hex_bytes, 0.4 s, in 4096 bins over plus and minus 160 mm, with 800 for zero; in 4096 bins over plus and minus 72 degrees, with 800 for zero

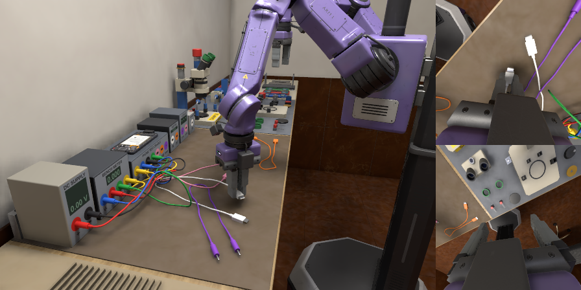R 257 152 1294, 0 100 0, 54 0 84, 94. L 46 379 654, -1 100 0, -91 0 -42, 16. Base. Camera 412, 0 37 93, 100 0 0

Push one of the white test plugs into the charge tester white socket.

8008008008008008000124FD812646808808A87FEA800800800
